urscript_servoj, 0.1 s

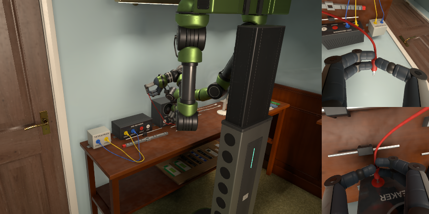R joints -17 17 63 -30 -90 -69, 542 -120 39, 2 14 -99, 1 99 14, 1, tips 0 -8 127, 12 8 130, -12 12 131. L joints -38 -13 135 -87 -111 -86, 404 224 363, 55 45 -70, -12 87 47, 1, tips 0 8 126, 12 -9 130, -12 -12 130. Torso joints 789. Base. Camera -716 1005 820, 73 -58 -37, -61 -79 2
servoj([-0.2950, 0.3022, 1.1012, -0.5309, -1.5743, -1.2101]) # right
rq_move(254) # right
set_thumb([0.000, -0.008, 0.127]) # right
set_index([0.012, 0.008, 0.130]) # right
set_middle([-0.012, 0.012, 0.131]) # right
servoj([-0.6577, -0.2265, 2.3567, -1.5189, -1.9437, -1.4967]) # left
rq_move(253) # left
set_thumb([0.000, 0.008, 0.126]) # left
set_index([0.012, -0.009, 0.130]) # left
set_middle([-0.012, -0.012, 0.130]) # left
set_torso([0.789])
set_base([0.000, 0.000, 0.0000])

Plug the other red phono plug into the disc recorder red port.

servoj([-0.2934, 0.3082, 1.0951, -0.5313, -1.5694, -1.2079]) # right
rq_move(255) # right
set_thumb([0.000, 0.013, 0.109]) # right
set_index([0.012, -0.011, 0.116]) # right
set_middle([-0.012, -0.010, 0.116]) # right
servoj([-0.6561, -0.2248, 2.3549, -1.5180, -1.9425, -1.4975]) # left
rq_move(255) # left
set_thumb([0.000, -0.012, 0.109]) # left
set_index([0.012, 0.010, 0.117]) # left
set_middle([-0.012, 0.010, 0.117]) # left
